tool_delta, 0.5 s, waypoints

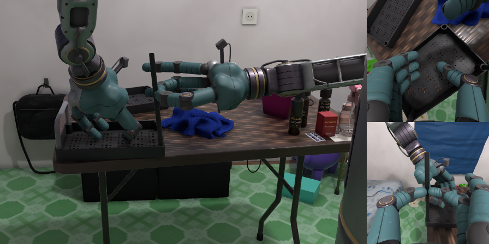R -65 336 1031, -99 7 -15, -15 0 99, 3, tips 0 -18 209, 37 124 232, 0 13 212, -37 125 232. L -187 469 1109, 12 82 56, 84 22 -50, 57, tips 0 44 232, 37 -41 235, 0 -41 235, -37 -40 235. Camera 511, 1 37 93, 100 -1 0

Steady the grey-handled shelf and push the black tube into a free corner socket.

R497499492499507500497t500523484i500500500m500465474r500500500 L496504505500500501507t500507502i500500499m500500499r500498501
